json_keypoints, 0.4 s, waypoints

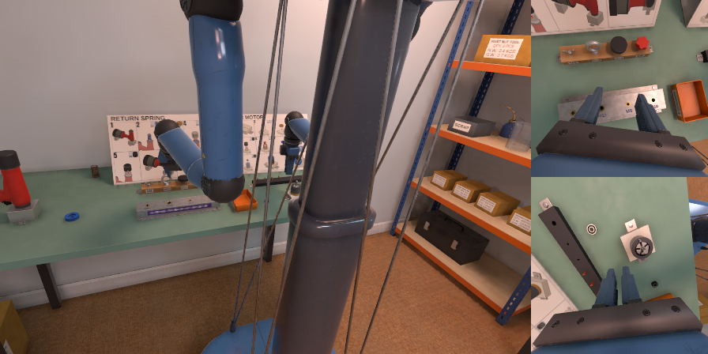R 464 -177 104, -1 0 -100, -98 19 1, 13. L 440 280 141, 48 -13 -87, -26 -96 0, 58. Base. Camera -538 319 603, 84 -33 -43, -33 -94 8
{"right": {"points": [464.5, -176.9, 224.4, 480.1, -180.5, 104.3, 447.4, -174.3, 104.5]}, "left": {"points": [382.0, 296.1, 244.6, 429.5, 242.4, 140.7, 450.2, 317.9, 140.7]}, "base": [0.0, 0.0, 0.000]}

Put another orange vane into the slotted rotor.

{"right": {"points": [517.6, -177.4, 205.4, 527.8, -189.8, 85.3, 506.6, -164.1, 85.5]}, "left": {"points": [381.8, 296.2, 244.7, 429.3, 242.4, 140.8, 450.0, 317.9, 140.7]}}
